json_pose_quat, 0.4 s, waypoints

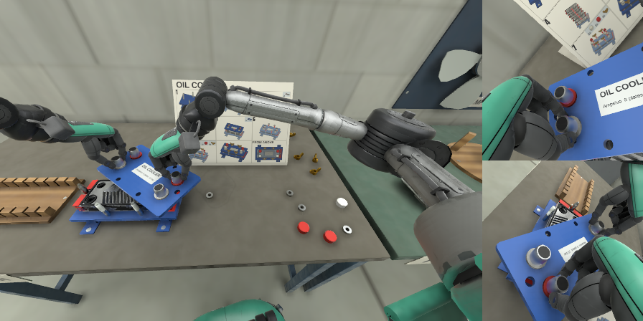R 438 55 989, -1 0 -100, 29 96 0, 8, tips 15 31 124, 16 63 125, 7 45 63, -10 42 56, -22 41 51. L 532 212 988, 0 -1 -100, -85 53 0, 8, tips 15 -31 124, 15 -63 126, 6 -45 62, -10 -43 56, -22 -42 51. Base. Head -15 36. Camera 143 -21 1297, 70 -21 -69, -26 -97 4
{"right": {"position": [0.438, 0.055, 0.989], "rotation": [0.004, -0.144, -0.990, 0.000], "gripper": 0.008, "thumb": [0.015, 0.031, 0.124], "index": [0.016, 0.063, 0.125], "middle": [0.007, 0.045, 0.063], "ring": [-0.010, 0.042, 0.056], "little": [-0.022, 0.041, 0.051]}, "left": {"position": [0.532, 0.212, 0.988], "rotation": [0.002, 0.486, -0.874, 0.002], "gripper": 0.008, "thumb": [0.015, -0.031, 0.124], "index": [0.015, -0.063, 0.126], "middle": [0.006, -0.045, 0.062], "ring": [-0.010, -0.043, 0.056], "little": [-0.022, -0.042, 0.051]}, "base": [0.000, 0.000, 0.000], "head": [-0.263, 0.629]}

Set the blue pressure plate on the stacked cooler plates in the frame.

{"right": {"position": [0.467, 0.083, 0.990], "rotation": [0.001, 0.067, -0.998, 0.003], "gripper": 0.000, "thumb": [0.021, 0.067, 0.107], "index": [0.022, 0.027, 0.107], "ring": [-0.011, 0.042, 0.056], "little": [-0.021, 0.041, 0.051]}, "left": {"position": [0.490, 0.266, 0.988], "rotation": [0.004, 0.659, -0.752, 0.001], "gripper": 0.000, "thumb": [0.019, -0.066, 0.107], "index": [0.023, -0.025, 0.105], "little": [-0.021, -0.042, 0.050]}}
